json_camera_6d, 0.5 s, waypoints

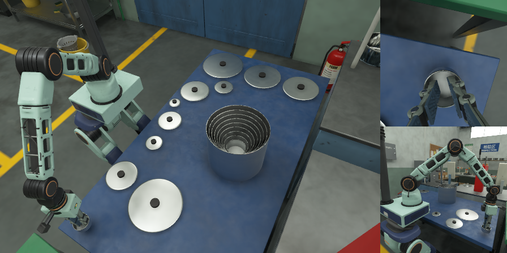R -405 355 944, 8 64 76, -99 0 11, 23. Base. Camera 971, -9 -63 -77
{"arm": {"position": [-0.405, 0.355, 0.944], "rotation": [-0.067, 0.768, -0.636, -0.994, 0.002, 0.107], "gripper": 0.023}, "base": [0.000, 0.000, 0.000]}

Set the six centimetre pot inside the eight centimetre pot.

{"arm": {"position": [-0.328, 0.298, 0.934], "rotation": [0.100, 0.758, -0.645, -0.992, 0.128, -0.004], "gripper": 0.022}, "base": [0.000, 0.000, 0.000]}
